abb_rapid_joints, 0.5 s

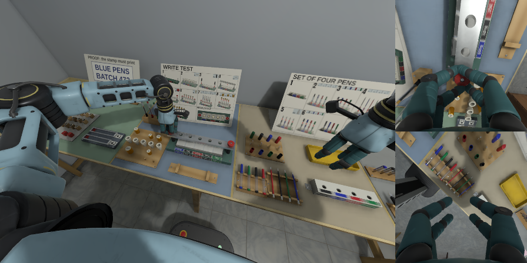R joints 141 68 -124 119 112 -94 87, 391 -278 258, 0 0 -100, 76 -65 0, 30, tips 19 -23 131, 19 23 131, -19 24 131, -19 -23 131. L joints 96 54 -104 102 -89 80 -125, 480 243 101, 0 0 -100, -99 -13 0, 0, tips 21 0 127, 19 -8 131, -19 1 126, -19 11 131. Torso joints 654. Base. Head 15 50. Camera 128 20 568, 62 17 -77, 26 -97 0
T_ROB_R: MoveAbsJ [141.2,67.7,-124.2,119.5,112.0,-93.7,87.3], vmax, fine, tool0;
T_ROB_R: g_MoveTo 29.8;
T_ROB_R: Set_thumb [18.5,-22.8,131.2];
T_ROB_R: Set_index [18.6,23.2,131.2];
T_ROB_R: Set_middle [-18.6,23.5,131.0];
T_ROB_R: Set_ring [-18.6,-23.5,131.1];
T_ROB_L: MoveAbsJ [96.1,54.2,-104.1,101.9,-88.6,80.4,-125.4], vmax, fine, tool0;
T_ROB_L: g_MoveTo 0.0;
T_ROB_L: Set_thumb [21.1,-0.5,126.6];
T_ROB_L: Set_index [18.6,-8.0,131.0];
T_ROB_L: Set_middle [-18.6,1.5,126.5];
T_ROB_L: Set_ring [-18.6,10.7,131.3];
Set_torso [654.4];
Set_base [0.0,0.0,0.0];
Set_head [15.1,49.9];

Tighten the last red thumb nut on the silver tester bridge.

T_ROB_R: MoveAbsJ [141.2,67.7,-124.2,119.4,112.1,-93.7,87.2], vmax, fine, tool0;
T_ROB_R: g_MoveTo 30.2;
T_ROB_R: Set_thumb [18.6,-23.4,131.8];
T_ROB_R: Set_index [18.6,23.8,131.1];
T_ROB_R: Set_middle [-18.6,23.2,130.9];
T_ROB_R: Set_ring [-18.6,-23.2,131.0];
T_ROB_L: MoveAbsJ [96.1,54.2,-104.1,101.8,-88.6,80.4,-125.7], vmax, fine, tool0;
T_ROB_L: g_MoveTo 44.6;
T_ROB_L: Set_thumb [18.9,32.0,130.8];
T_ROB_L: Set_index [18.6,-29.9,131.0];
T_ROB_L: Set_middle [-18.6,-33.7,130.7];
T_ROB_L: Set_ring [-18.6,27.4,131.1];
Set_head [15.1,49.8];
